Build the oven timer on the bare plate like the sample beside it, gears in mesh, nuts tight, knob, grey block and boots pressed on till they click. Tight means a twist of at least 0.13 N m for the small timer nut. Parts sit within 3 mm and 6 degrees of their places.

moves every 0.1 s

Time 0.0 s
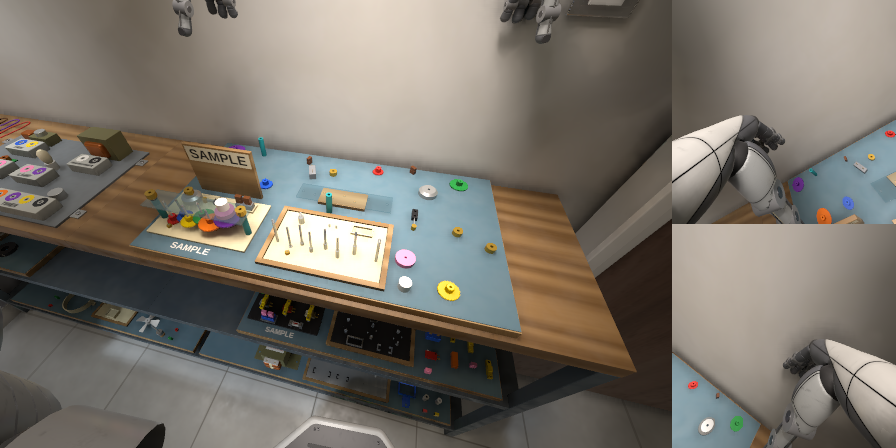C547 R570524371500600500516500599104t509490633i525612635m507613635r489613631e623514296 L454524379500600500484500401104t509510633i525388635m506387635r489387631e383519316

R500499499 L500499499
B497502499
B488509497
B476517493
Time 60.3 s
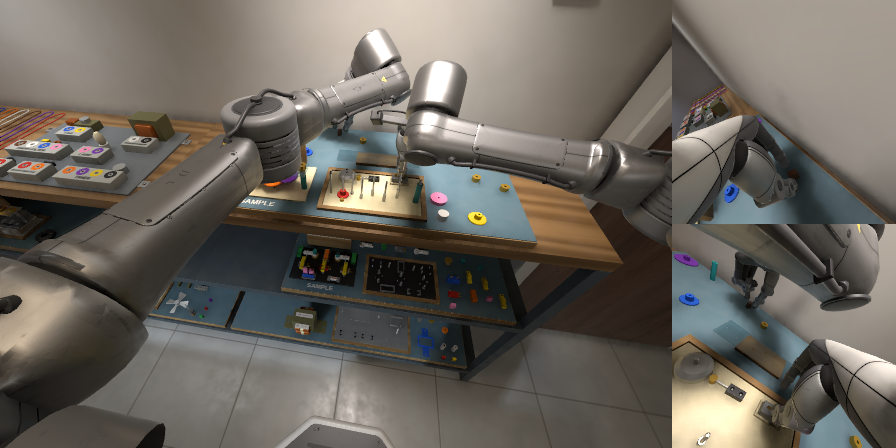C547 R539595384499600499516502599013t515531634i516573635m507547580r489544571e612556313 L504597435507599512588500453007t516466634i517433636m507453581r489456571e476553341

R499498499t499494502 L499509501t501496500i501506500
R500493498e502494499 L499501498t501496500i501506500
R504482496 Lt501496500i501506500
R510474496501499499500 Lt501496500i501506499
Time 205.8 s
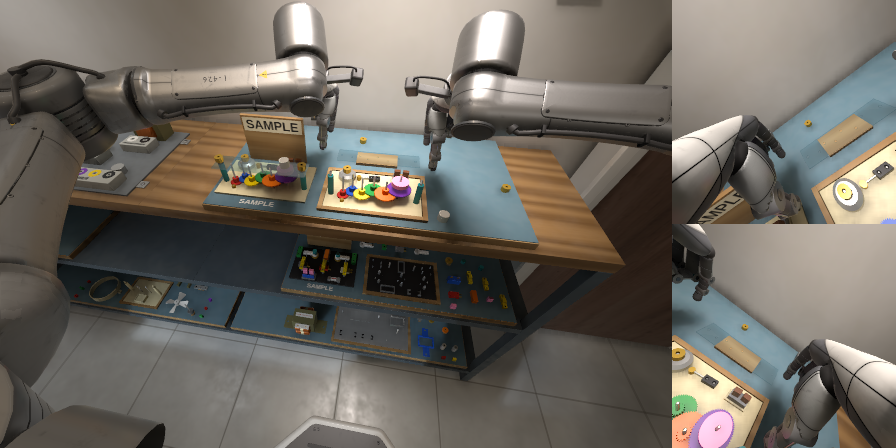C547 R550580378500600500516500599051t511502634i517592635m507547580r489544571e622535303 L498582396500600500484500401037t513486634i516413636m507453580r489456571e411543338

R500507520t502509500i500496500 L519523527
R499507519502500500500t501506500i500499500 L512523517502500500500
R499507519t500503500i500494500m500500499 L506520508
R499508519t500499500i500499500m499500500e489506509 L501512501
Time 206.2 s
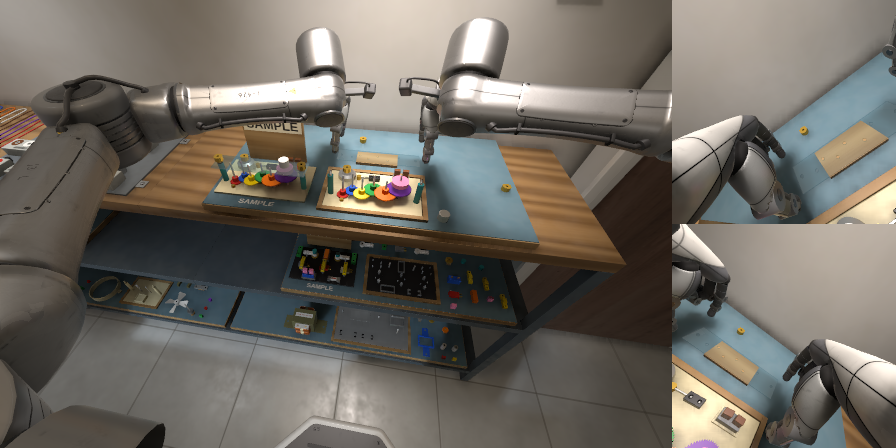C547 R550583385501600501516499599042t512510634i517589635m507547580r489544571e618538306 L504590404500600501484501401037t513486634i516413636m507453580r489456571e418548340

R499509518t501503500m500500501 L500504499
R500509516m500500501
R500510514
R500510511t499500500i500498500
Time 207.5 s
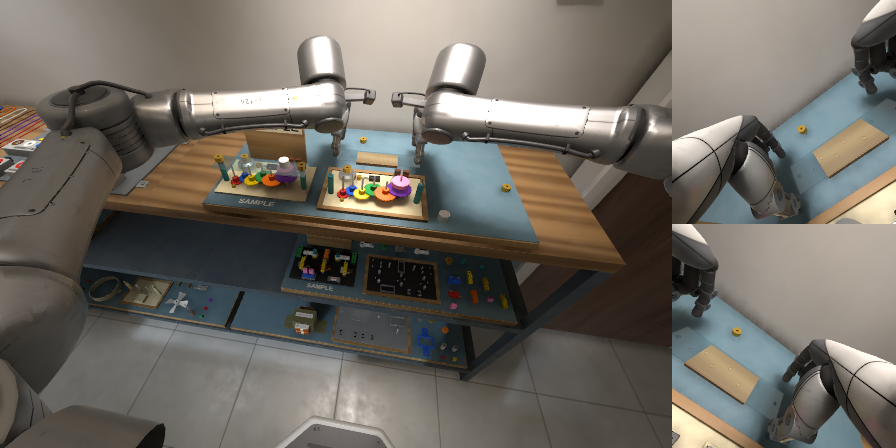C547 R550593397501600502516498599037t513514634i516587636m507547580r489544572e614543310 L504593405500600502484502401037t513486634i516413636m507453580r489456571e418550341

R504510501 L504511500
R504510501 L503511500
R503509500 L502509500
R501508499 L501507499
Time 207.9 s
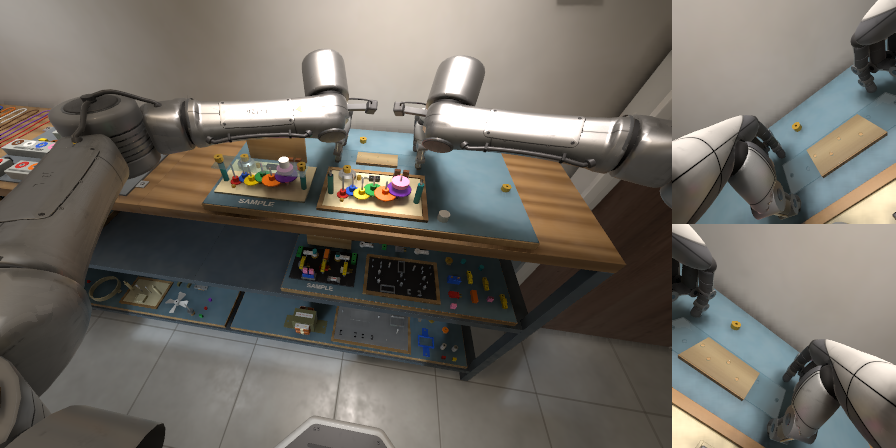C547 R552597398501600502516498599037t513514634i516587636m507547580r489544572e614546310 L505597405500600502484502401037t513486634i516413636m507453580r489456571e419553341

R500507498 L500507499
R499506499 L499507499
R499503499
hold
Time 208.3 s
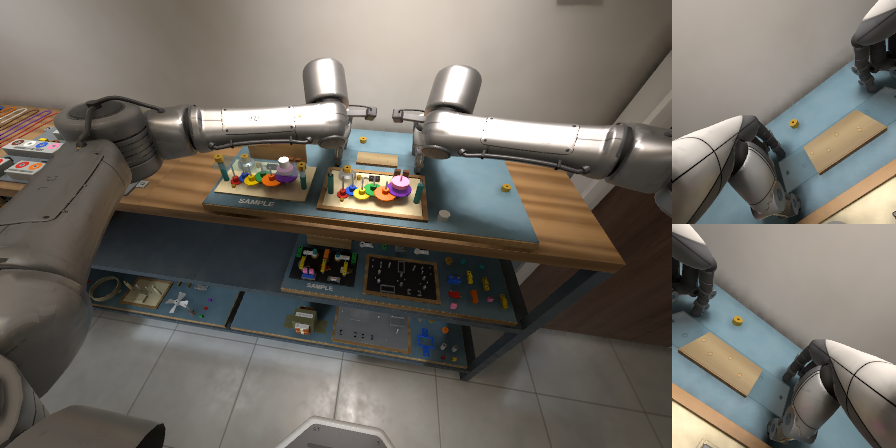C547 R552600398501600502516498599037t513514634i516587636m507547580r489544572e614548310 L505600405500600502484502401037t513486634i516413636m507453581r489456571e419554341

hold
Rt500502500i500498500 Lt501497500i500502500
Rt501505500i500495500 Lt501494500i500505500
Lt501495500
Ri500495500 Li500505500
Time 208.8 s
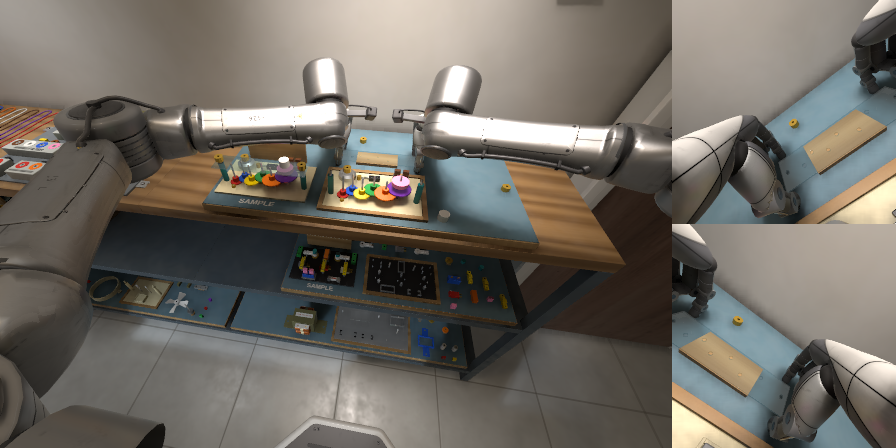C547 R552600398501600502516498599032t513517634i516583636m507547580r489544572e614548310 L505600405500600502484502401032t513483634i516417636m507453580r489456571e419554341

Ri500495500 Lt501497500i500505500
Rt500502500i500495500 Li500506500
Rt501503500i500499500 Lt501496500i500502500
Rt500502500i500496500r500500499 Lt500497499i500504499m500500499
Rt500507499i500492498m500500498r500500497 Lt501492499i501508499m500500497r500500498
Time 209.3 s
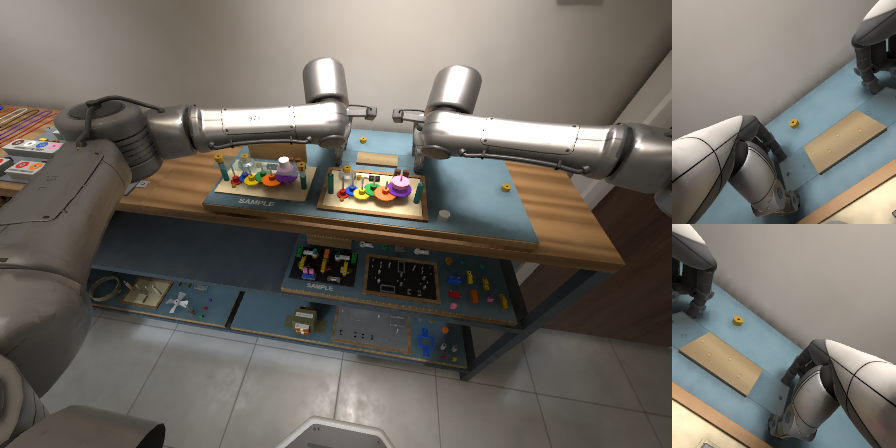C547 R552600398501600502516498599029t513518634i516580636m507547580r489544571e614548310 L505600405500600502484502401029t513482634i516420636m507453580r489456571e419554341

Rt500511498i501488497m500500496 Lt500488498i501512498m500500496r500500497
Rt500511498i501489498r500500497 Lt501488498r500500497
Rt501513498i502489498m500500497r500500497 Lt501486498i501512498m500500497r500500497
Rt500513498i501489498m500500497r500500497 Lt501487498m500500497r500500497
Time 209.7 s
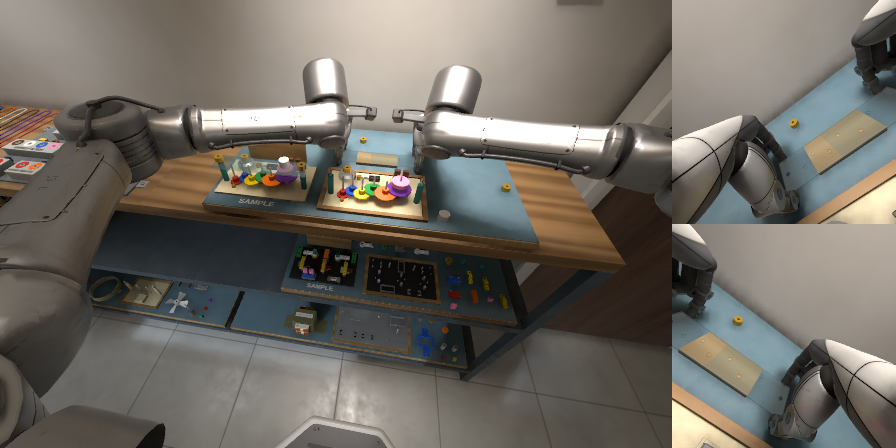C547 R552600398501600502516498599027t513519634i516578635m507547576r489544567e614548310 L505600405500600502484502401028t513481634i516422636m507453576r489456567e419554341

Rt500512498m500500497r500500497 Lt501487498m500500497r500500497
Rt501512498m500500497r500501497 Lt501488498m500500497r500499497
Rt500512498m500500497r500501497 Lt501488498m500500497r500499497
R500498499t500512498m500500497r500501497 L500498498t500488498m500500497r500499497
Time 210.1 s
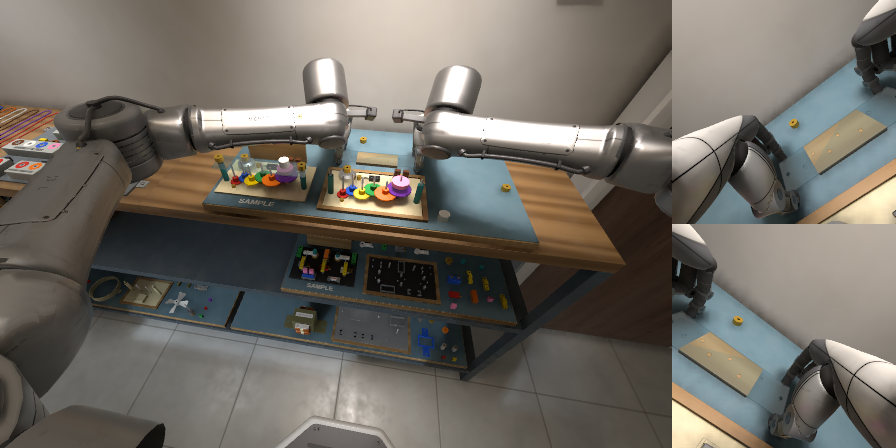C547 R552600398501600502516498599027t513519634i516578635m507547572r489545563e614548310 L505600405500600502484502401028t513481634i516422636m507453572r489455563e419554341

R500491498t500512498m500500497r500501497e499494501 L500491497t500488498m500500497e503501501
R499483495t500512498m500501497e500488500 L499483495t500487498m500499497r500499498e499490500
R497474485t500512498r500501499 L497474486t500487498e496483500
R496469474t500512498m500501498 L496469475t500488498r500499499e491482498
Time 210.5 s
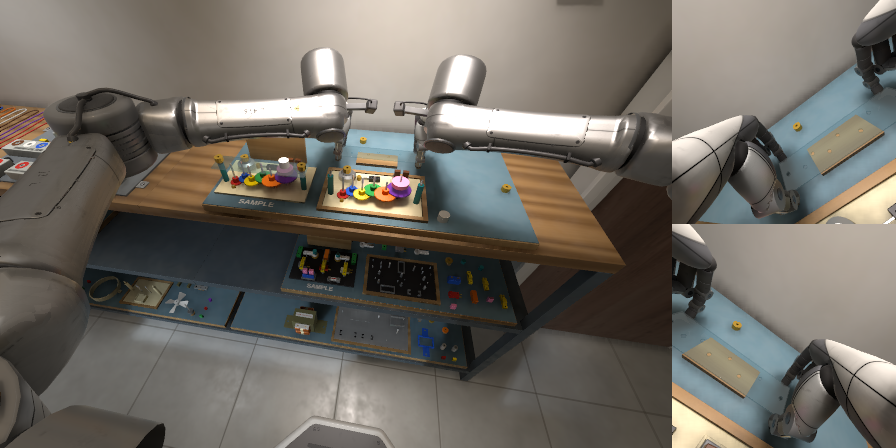C547 R551595395500600502516498599028t513519634i516578635m507548568r489546561e615544309 L505595402500600502484502401028t513481634i516422636m507452568r489454561e418551340

R494470465t500512498 L494470465t500488498m500499499e486485496
R493475459t500512498 L493475458t500488498e484487495
R492479455t500512498 L492479455t500488498e485487494
R492482454t500512498 L492482455t500488498
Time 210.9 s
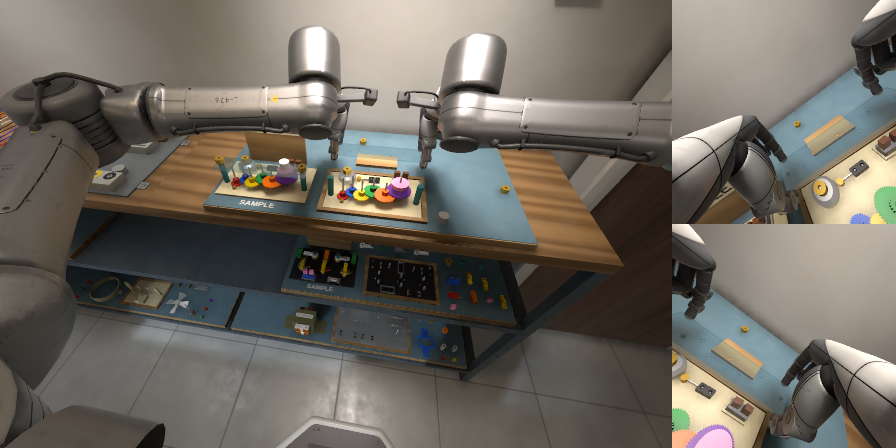C547 R549584379500600503516497599028t513519634i516578635m507548567r489546561e621537304 L502584387501600503484503401028t513481634i516422636m507451567r489454560e411545338

R492489454t500512498 L492489454t500488498
R492494457t500512498 L492494457499500500500t500488498
R494505469t500512498 L494505469t500488498
R497513483t500512498 L497513483t500488498
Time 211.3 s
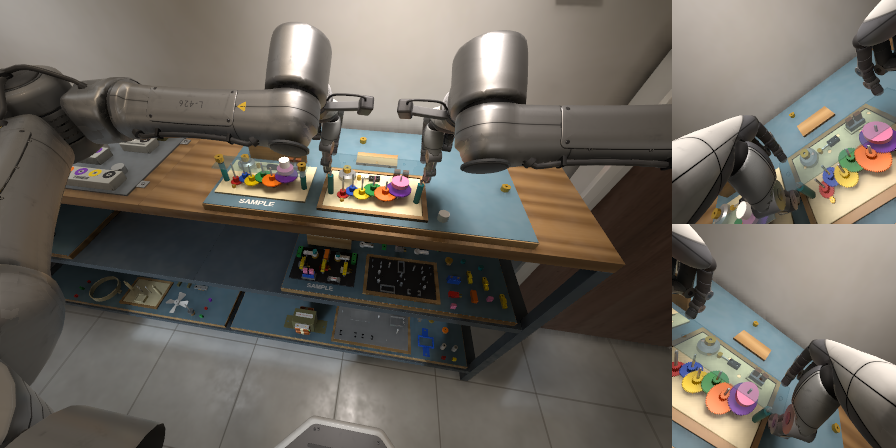C547 R546581364500600503516497599028t513519634i516578635m507548567r489546561e625535301 L499581372501600503484503401028t513481634i516422636m507451567r489454560e406543336

R499512494t500512498 L499512494t500488498
Rt500512498 Lt500488498
Rt500512498 Lt500488498
Rt499512498 Lt500488498
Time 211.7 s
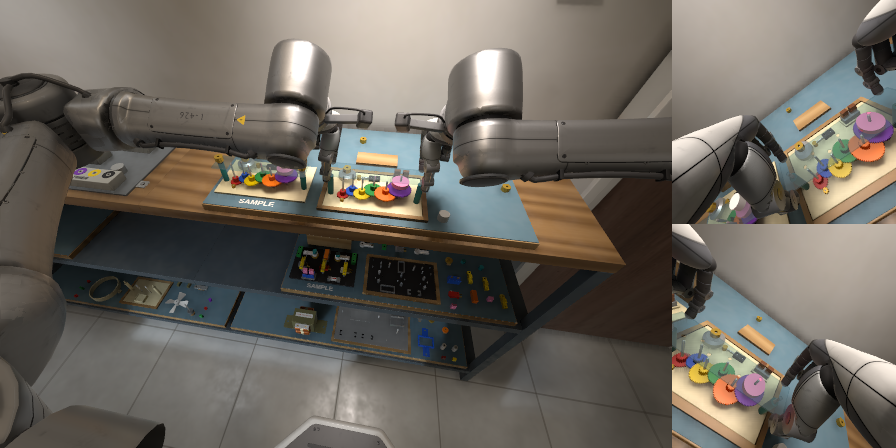C547 R545585361500600502516498599028t513519634i516578635m507548567r489546561e625537301 L499585369500600502484502401028t513481634i516422636m507451567r489454560e405545336

Rt499512498 Lt500488498
R500499499t499512498 Lt500488498
Rt499512498 L500500500t500488498
R500500500t499512498 L500500500t500488498i502513497
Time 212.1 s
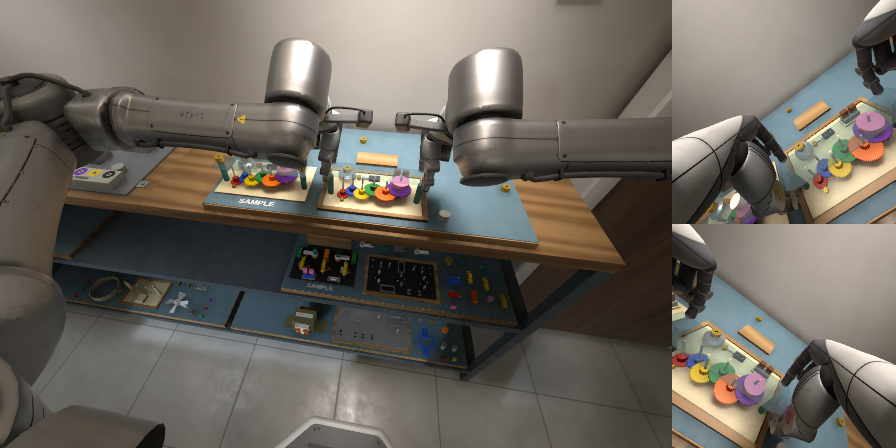C547 R545584361500600502516498599028t513519634i516578635m507548567r489546561e625537301 L499585369500600502484502401028t513481634i516422636m507451567r489454560e405545336

R500501500t499512498i502488498 L500501500t500488498
R500502500t499512498 L500502500t500488498
R500502499t499512498 L500502499t500488499i501512498
R500502499t499512498 L500501499t500487499
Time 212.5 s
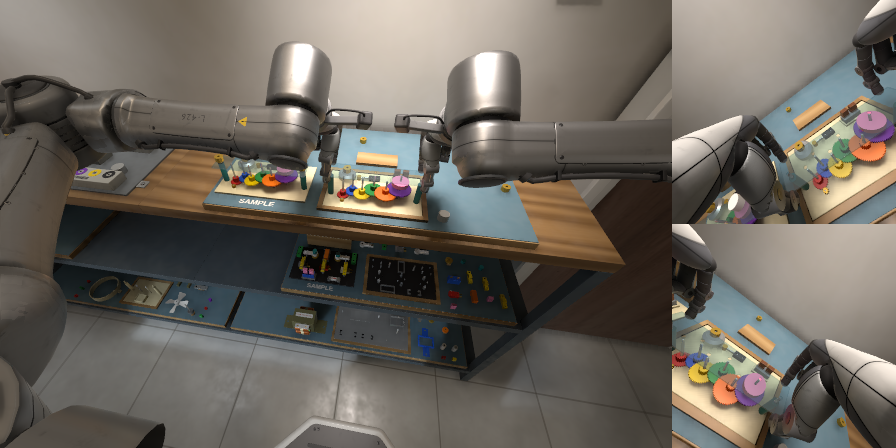C547 R545585362501600502516498599028t513519634i517578635m507548567r489546561e625537301 L499586369500600502484502401029t513482634i517423635m507451567r489454560e405546336

Rt499512498 Lt500487499
Rt499512498 L500500499t500487498
Rt499512498 Lt500487498
Rt499512498 Lt500487498
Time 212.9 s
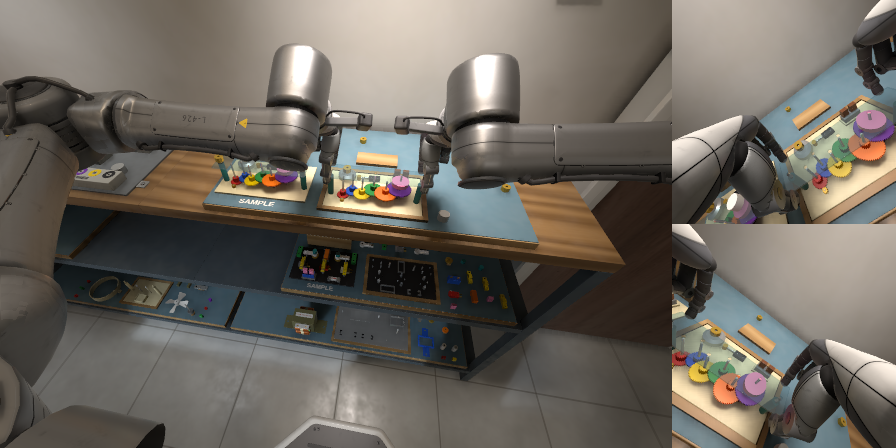C547 R545586362501600502516498599028t513519634i517578635m507548567r489546561e625538302 L499586369500600502484502401028t513481634i516422636m507451567r489454560e405546336

Rt499512498 Lt500488498
R499500499t499512498 L500500499t500488498
R499503499t499512498 L500502499t500487498
R500505499t499512498e501501500 L500505499t500487498
R500505499t499512498 L500505499t500487498
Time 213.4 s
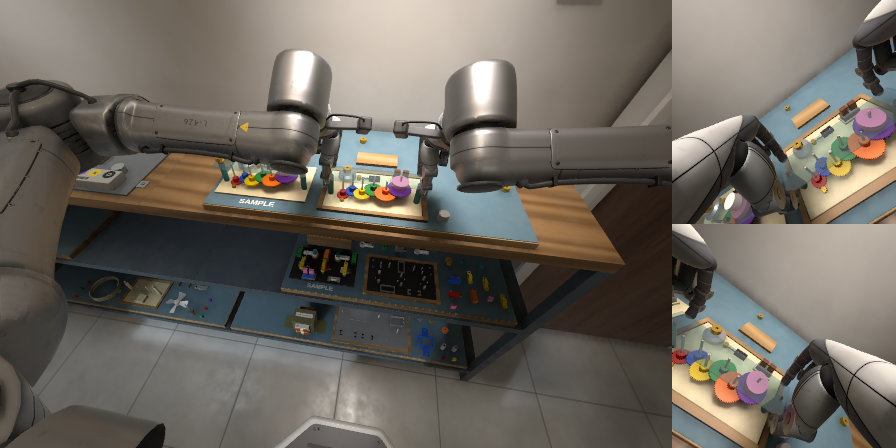C547 R545588362500600502516498599028t513519634i517578635m507548567r489546561e625538302 L499588369500600502484502401028t513481634i516422636m507451567r489454560e405547336

R500503499t499506499i500494499 L500504498t500494499i501506499
Rt500501500i500500501 Lt500501500i500501500
Rt500499500i500501500 L500500499i500499500
hold
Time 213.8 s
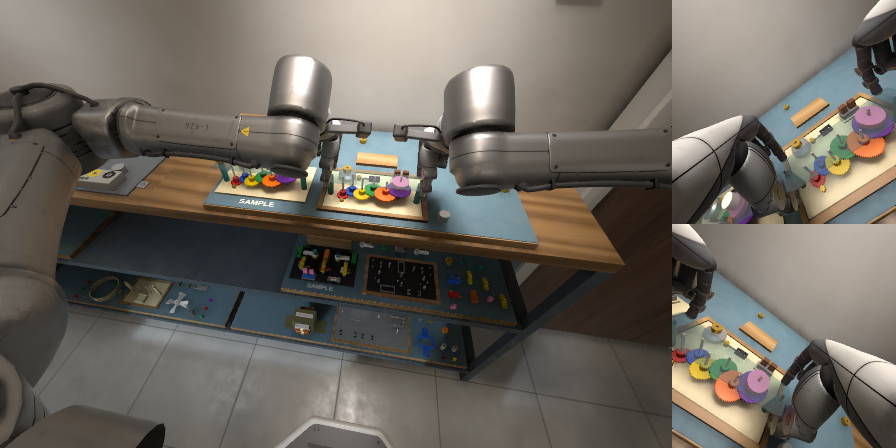C547 R545589362500600502516498599030t513518634i516580636m507548567r489546561e625539302 L499589369500600502484502401031t513483634i516420636m507451567r489454560e405548336

Rt500499500i500501499 Lt500501500i500499500
Rt500499500 Li500499500
Rt499495500i500505500m500500501 Lt499505500i500495500m500500501r500500501
Rt499494500i500507500m500499506r500498505 Lt499507500i500491500m500501506r500502505
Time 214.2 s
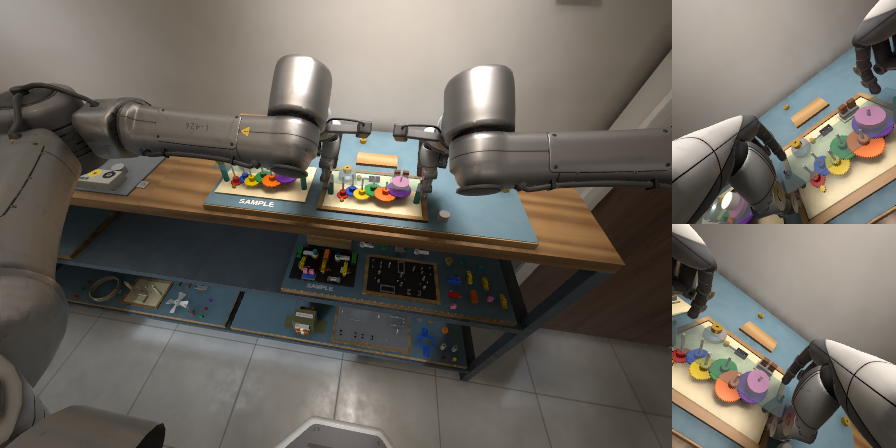C547 R545589362500600502516498599035t513515634i516583635m507548568r489546561e625539302 L499589369500600502484502401036t513486634i516417636m507451568r489454561e405548336

Rt499496500m500498508r500497507 Lt499504500r500501506
Rt500499500i500504500m500498508r500498507 Lt500501500m500500506r500501506
Rt500501500m500500506r500500506 Lt500498500m500500506r500501506
Rm500501504r500500504 Lm500501506
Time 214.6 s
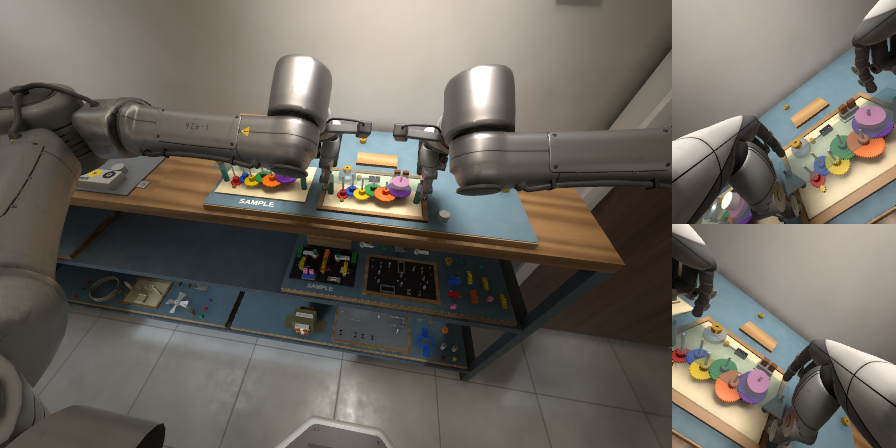C547 R545588362500600502516498599039t512512634i516588635m507546577r489543569e625539302 L499589369500600502484502401040t512488634i516411636m507452576r489456568e405548336

Rm500501503 Lr500501503
hold
Lm500500501
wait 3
R503487499 L500489500
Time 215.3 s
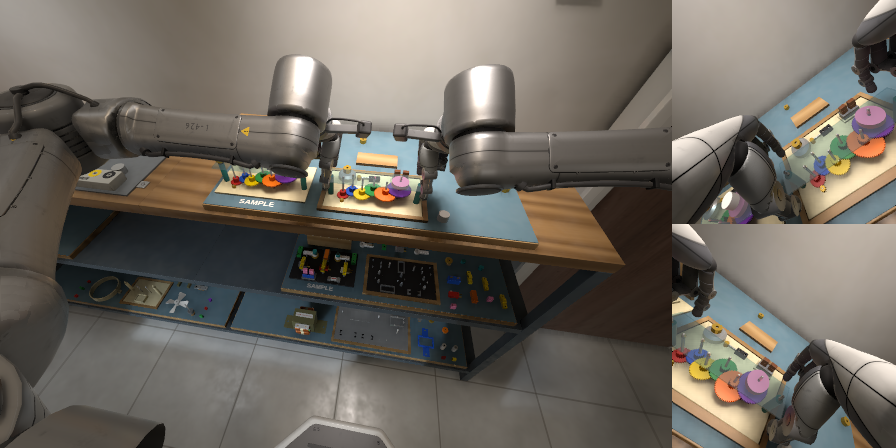C547 R546588362501600502516498599039t512513634i516589635m507547580r489543571e625538302 L499588369500600502484502401039t512487634i516411636m507453580r489457571e405548336

R509475500 L501480503
R526477502 L504474512500502500500
R540489504 L507474522500503500500e510485503
R539502504 L511483530500504500500e511489504
